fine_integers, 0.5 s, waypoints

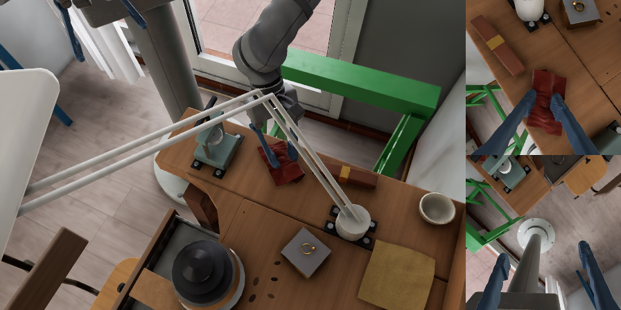R 327 -94 241, 0 0 -100, 20 -98 0, 124. L 609 156 20, 42 0 -91, 0 -100 0, 27. Camera 952 -9 731, -48 8 -87, 36 93 -11
32652,-9381,24148,-31240,-3096,12,12400,60942,15614,1977,30646,74,6804,2749

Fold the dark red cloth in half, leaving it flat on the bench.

32695,-9389,24140,-31242,-3093,14,12400,60896,15189,1456,30530,219,6721,1138
